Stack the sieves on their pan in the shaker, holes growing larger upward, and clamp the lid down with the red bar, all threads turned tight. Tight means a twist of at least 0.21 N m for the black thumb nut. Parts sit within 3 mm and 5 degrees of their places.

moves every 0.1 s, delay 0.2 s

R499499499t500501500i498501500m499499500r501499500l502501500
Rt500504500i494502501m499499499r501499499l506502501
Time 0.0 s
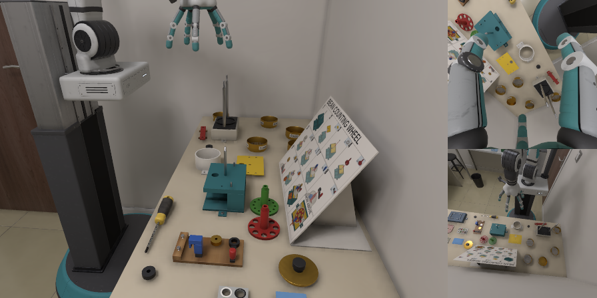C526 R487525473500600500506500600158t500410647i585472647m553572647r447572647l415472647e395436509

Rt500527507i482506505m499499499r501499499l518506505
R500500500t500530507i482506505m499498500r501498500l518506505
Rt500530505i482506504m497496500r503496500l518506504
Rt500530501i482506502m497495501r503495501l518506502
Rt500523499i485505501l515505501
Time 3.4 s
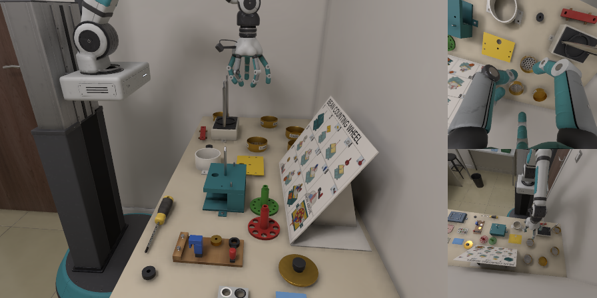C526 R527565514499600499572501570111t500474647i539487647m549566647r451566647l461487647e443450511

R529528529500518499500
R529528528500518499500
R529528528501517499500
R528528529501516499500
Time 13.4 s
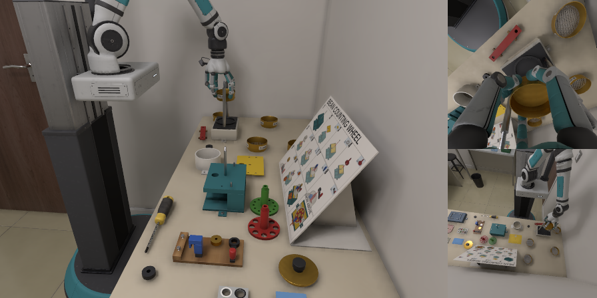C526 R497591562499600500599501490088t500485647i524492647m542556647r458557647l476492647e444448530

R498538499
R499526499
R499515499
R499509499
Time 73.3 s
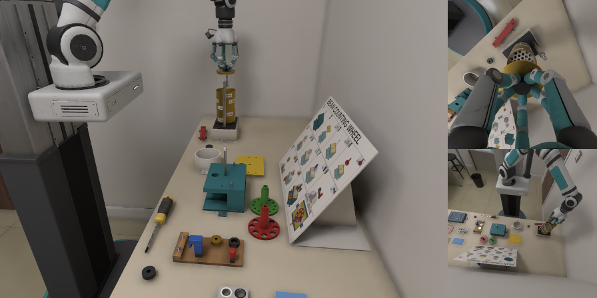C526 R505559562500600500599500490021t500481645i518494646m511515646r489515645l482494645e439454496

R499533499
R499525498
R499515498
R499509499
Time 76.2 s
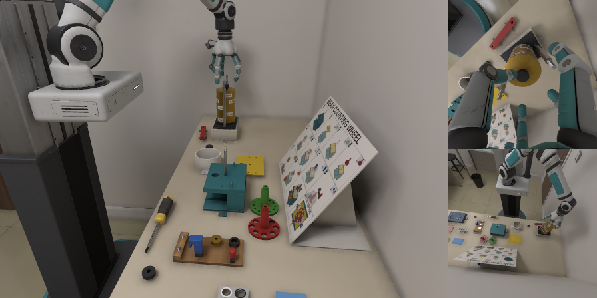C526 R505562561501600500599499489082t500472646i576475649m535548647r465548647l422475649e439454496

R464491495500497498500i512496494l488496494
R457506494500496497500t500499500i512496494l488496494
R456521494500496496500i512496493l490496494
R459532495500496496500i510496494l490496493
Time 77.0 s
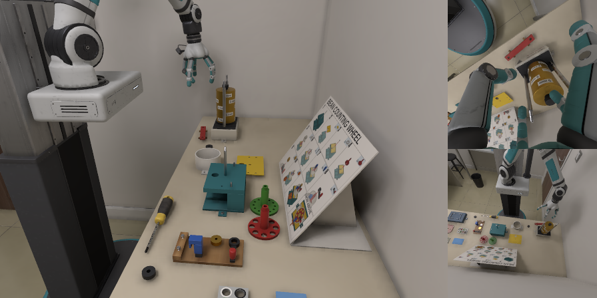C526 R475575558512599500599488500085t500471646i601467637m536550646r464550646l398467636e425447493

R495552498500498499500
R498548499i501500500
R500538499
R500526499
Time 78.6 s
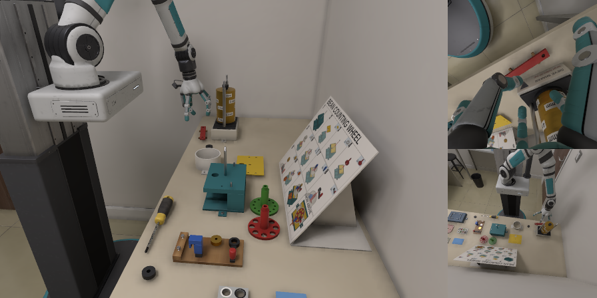C526 R473606558514599500599486504070t500493644i603467636m536550646r464550646l397466636e433459509

hold
hold
R499511499
R499524498
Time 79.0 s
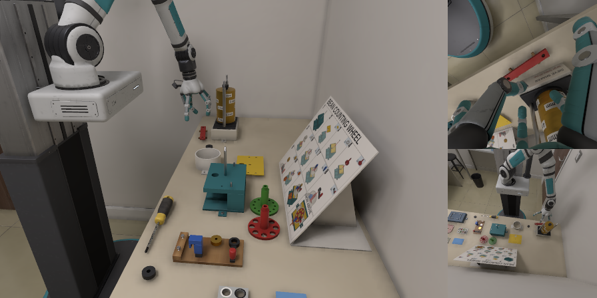C526 R473606558514599500599486503067t500499642i603467636m536550646r464550646l397466636e433459509

R499534499
R500538499
R499535499
R499528499501500499500
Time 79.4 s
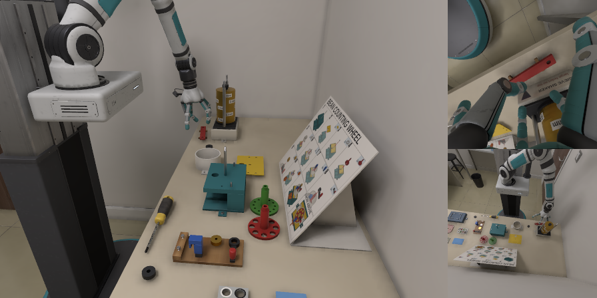C526 R473620557514599500599487504067t500499642i603467636m536550646r464550646l397466636e438468516

R499519499
R499513499
R500506499
hold
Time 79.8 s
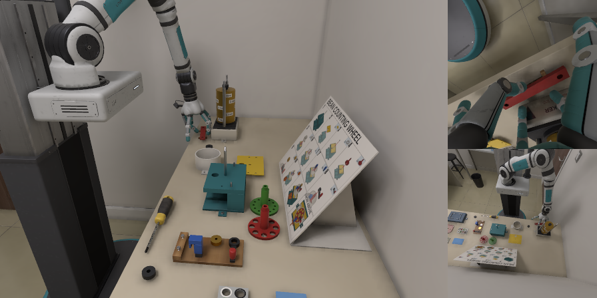C526 R473630557514599500599486503067t500499642i603467636m536550646r464550646l397466636e440475520

hold
hold
R499499500t500502499m494491500r506492500
hold
Rm494492500r506492500
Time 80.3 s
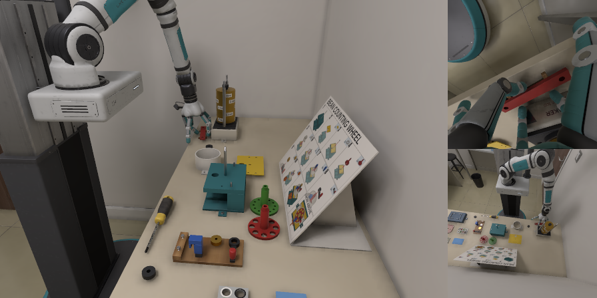C526 R473630557514599500599486503064t500499642i603467636m535548646r465549646l397466636e441476521

Rm494493500r505493500
Rm495493500r505493500
Rm495493500r505493500
Rm495493500r505493500
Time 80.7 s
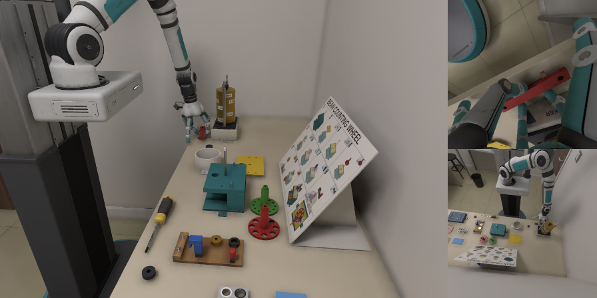C526 R473630557514599500599486503049t500501641i603467636m528539647r471539646l397466636e441476521

Rt500499500m495493500r505494500
Rt500498501m495493500r505494500
Rm495492499r505493500
Rt500500501m495490498r504492499
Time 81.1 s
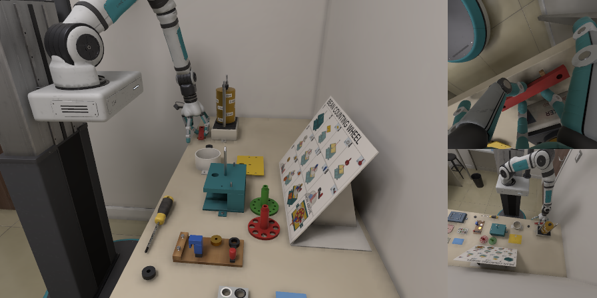C526 R473630557514599500599486503042t500498642i603467636m524534647r475535647l397466636e441476521

Rt500502500m495489497r504490498
R499498499t500505498r504490497
R499489499
R499477499
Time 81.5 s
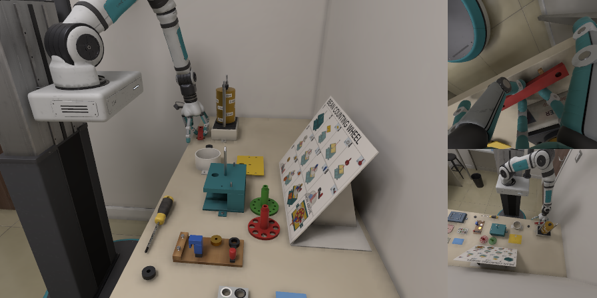C526 R472630557514599500599486503038t500494646i603467636m523530647r477530647l397466636e440475520

R500463499t500508494m501503499r500502499
R500452499m501505499r500503499
R499447499m501506499r500504499
R499446499m500502499r500500499
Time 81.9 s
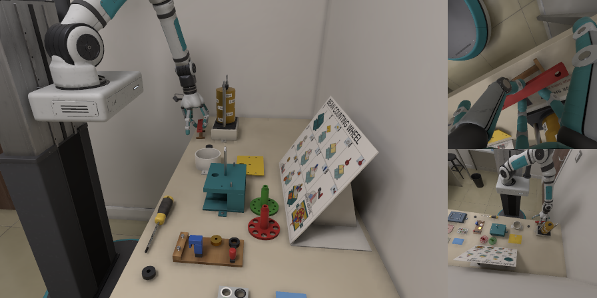C526 R473615557514599501599486503040t500497643i603467636m523534647r477534647l397466636e436465513

R499446500t500505496m500497499r500496499
R501446500500501500500m499491499r501491499
R505447500500503500500
R510448501499504501500m499494501r501495500
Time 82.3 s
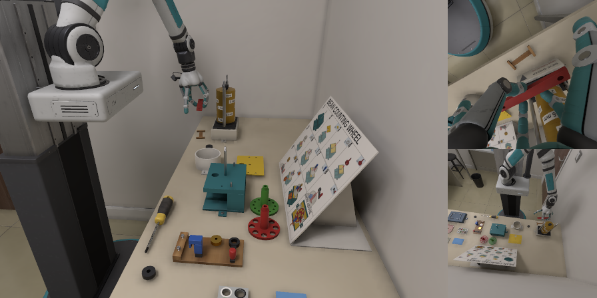C526 R473588557515599501599485502040t500499641i603467636m523535646r476534646l397466636e428452500

R518451503499504501500m499493501r502494500
R526455503500505500500t500506496m500492501r502492500
R534461504500505500500m500489499r502491499
R539467505500505500500t500506495m499488497r503489498
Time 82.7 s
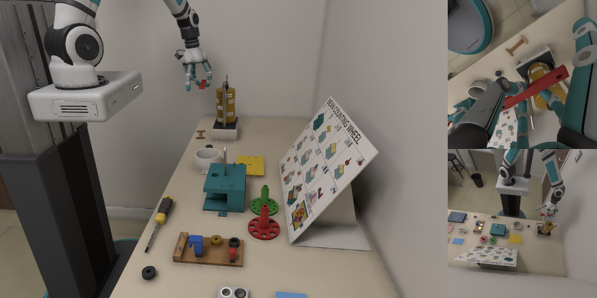C526 R480570559514599500599486496040t500498642i603467636m523533648r477533648l397466636e425446492

R540479506500504500500m500490497r502489497
R537489505500503499500
R525501502500502499500
R511509500
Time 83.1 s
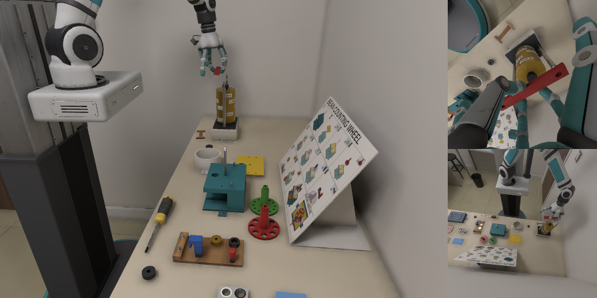C526 R498560561513599499599487490038t500496642i603467636m524530648r477531648l397466636e431449493

R503511500
R499509500
R498505499
hold
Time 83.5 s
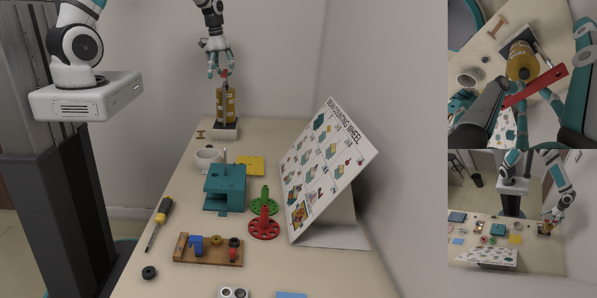C526 R501565562514599499599486490038t500496642i603467636m524530648r477531647l397466636e434452496

hold
hold
R500500499500501497500
R500502499500501494500
R499503499
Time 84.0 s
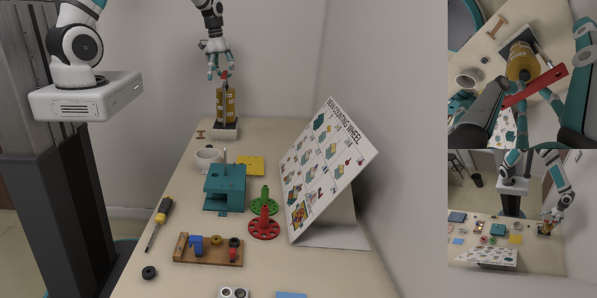C526 R501565562514599499598485489038t500496642i603467636m524530648r477531647l397466636e434451496

R499502499
R500502499
R499503499
R499503499
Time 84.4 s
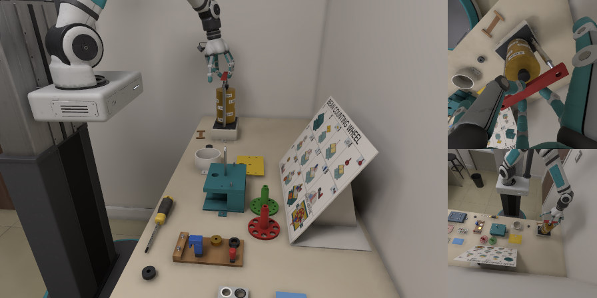C526 R502567562519598499598481489038t500496642i603467636m524530648r477531647l397466636e433452496

R499503499
hold
hold
hold
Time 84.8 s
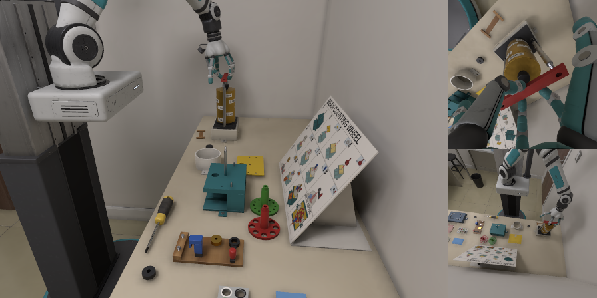C526 R502569562519598499598481489038t500496642i603467636m524531647r477531647l397466636e434452497

R498507499
R498516499
R499514499
R499507499
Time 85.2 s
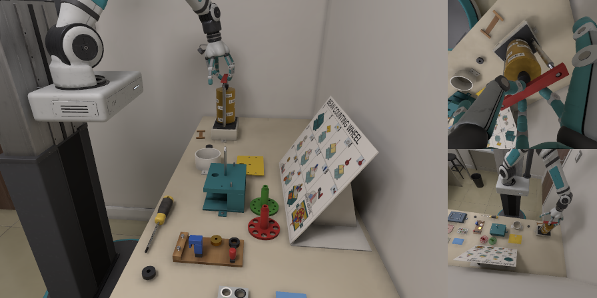C526 R502571562519598498598481489038t500496642i603467636m524531648r477531647l397466636e435453498

R499502499
hold
hold
Rt500497500i494502504m506508500r494508500l507502505
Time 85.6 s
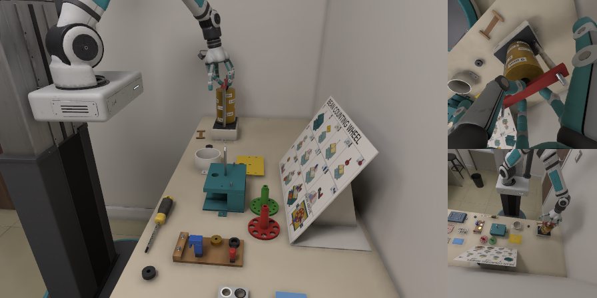C526 R502575562519598498598481489038t500496642i603467636m524531648r477531647l397466636e436454499

Rt500495500i488504507l512504507
Rt500494501i488504507m506508501r494508501l512504507
Ri488504506m505508500r494508500l512504506
Rt500496502i487504505m503506499l512504505
Rt500496503i487504505m501504499r498503499l513504505
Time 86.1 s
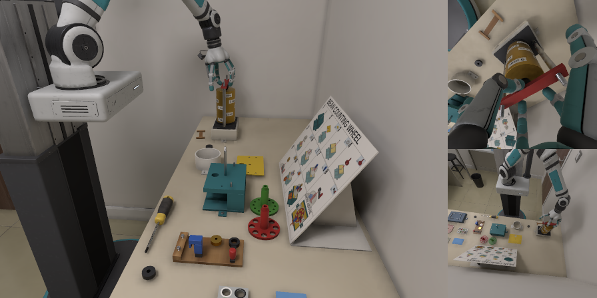C526 R502574562519598499598481489054t500491643i593470642m530538648r472539648l408470642e436454499

Rt500495503i487504504l513505504
Ri487504504l513505504
Ri487504503l513505503
Ri487504503l513504503
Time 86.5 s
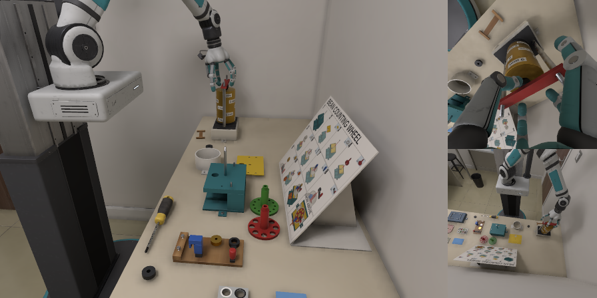C526 R502574562519598499598481489064t500485646i576475648m532543647r469542647l424475648e436454499

Rt500499500i489503501l511503501
Ri492503500l508502500
R499497499t500488501i512496496m499498500r501499500l488496496
R499488499t500481500i511496496m496496499r503496499l489496496
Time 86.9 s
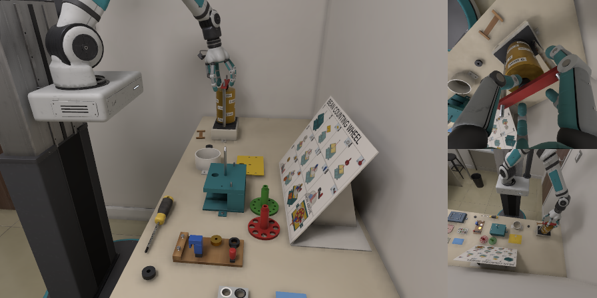C526 R502574562519598499598481489065t500484646i564479651m531543647r469542647l437479651e436454499

R499476499i507498497m494493500r505493500l493498497
R498469498i497501499m493491500r507491500l503501499
R496467497500498500500i492503499m493490500r507490500l508503499
R487471494499494500500i490503500m496494500r504494500l510503500
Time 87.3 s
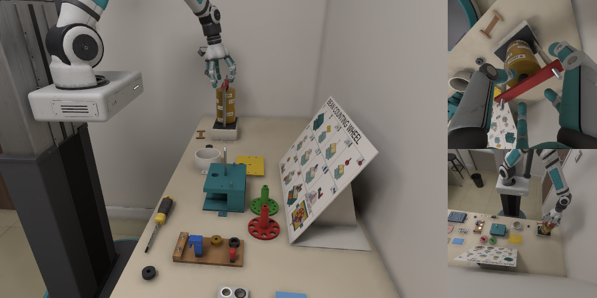C526 R501566562519598499598481489067t500466646i571477647m527537647r473537647l430477647e433451496

R476477488499490501500i490503500m497495500r503496500l510503500
R466485478498485501500i490503500m498497500r503497500l510503500
R462494468497481502500i489504500l511504500
R468505460497478503500i489504500l511504500
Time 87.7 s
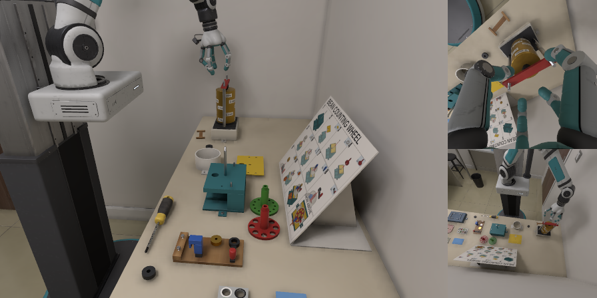C526 R494556558519598500598481501058t500465646i561480647m522530647r478530647l439480647e424444487

R478516456497476503500i489504500l511504500
R489527456497475503500i489504500l511504500
R498534459497474504500i489504500l511504500
R505539464497474504500i488504500l512504500
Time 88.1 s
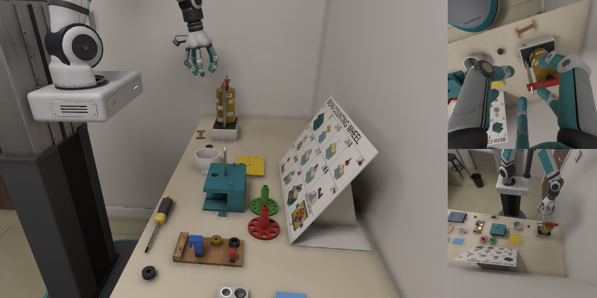C526 R482561540515599502592485535054t500465646i548484647m521529647r480528647l452484647e418440476

R508543469497475504500i498500499m499498499r501499499l501500499
R509546475497475504500t500505499i495501498m495493498r504493498l505502498
R509548480497476504500t500500501i498500500m500499500r499500500l502500500
R508549486498479504500i496501501m501501501r499501501l504501501
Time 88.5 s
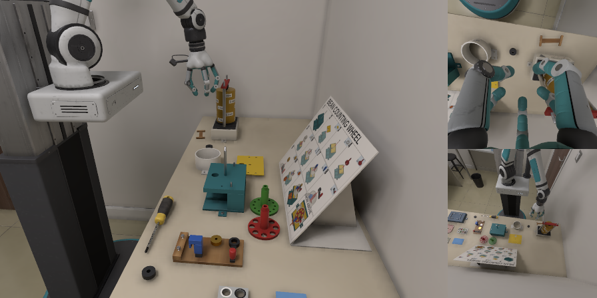C526 R484579526508600502572493569053t500465646i539488646m520528646r480528646l461488647e428443480

R506547490499482504500t500497501i497501501l503501501
R502537494499487503500i497501500l503501500
R500525497499492501500
R499512499m500501500
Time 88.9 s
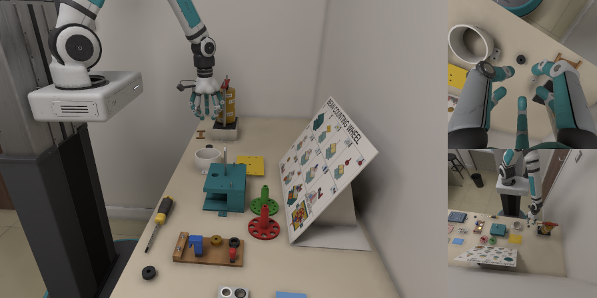C526 R488602520500600500547500588053t500465647i535488647m520528647r480528647l465489647e443453488

hold
R499499499
hold
R499501499t500503500i498501500m499498500r501498500l502501500
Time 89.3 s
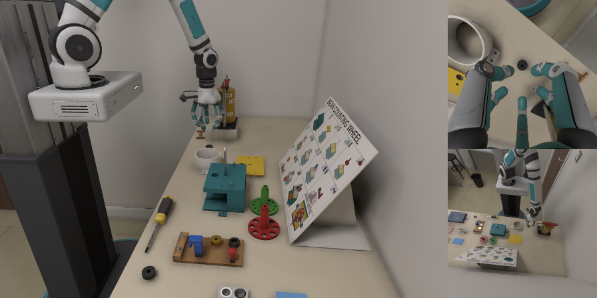C526 R488606520500600500545500590054t500465647i534489647m520528647r480528647l466489647e445455490

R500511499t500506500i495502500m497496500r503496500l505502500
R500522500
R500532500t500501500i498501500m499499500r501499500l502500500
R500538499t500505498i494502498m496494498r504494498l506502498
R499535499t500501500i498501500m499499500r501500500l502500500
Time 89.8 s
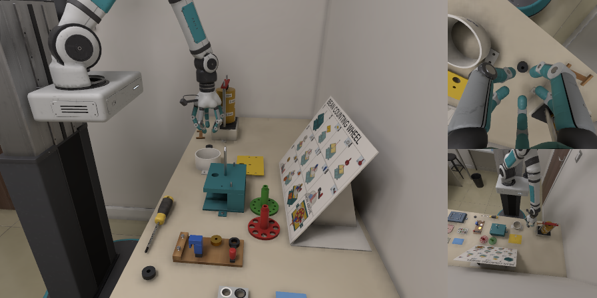C526 R488613520500600500545500589045t500470647i530490647m518525647r482524647l470491647e451461494

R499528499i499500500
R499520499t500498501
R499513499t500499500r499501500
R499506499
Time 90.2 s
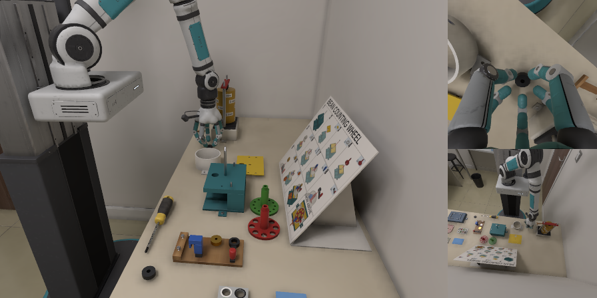C526 R488628520500600500545500589041t500471647i528491646m517523647r484523647l472491646e458471499

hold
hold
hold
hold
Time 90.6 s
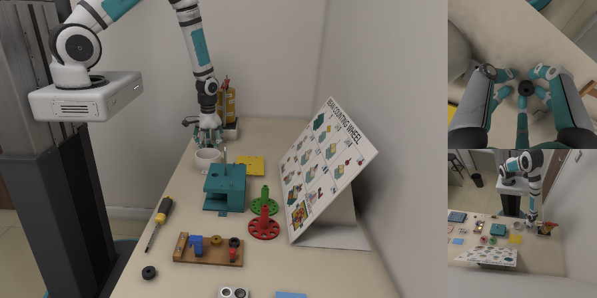C526 R488631520500600500545500589043t500471647i528491646m517524647r483524646l472491647e459472500

R500499503
R500499506
R500499505
hold
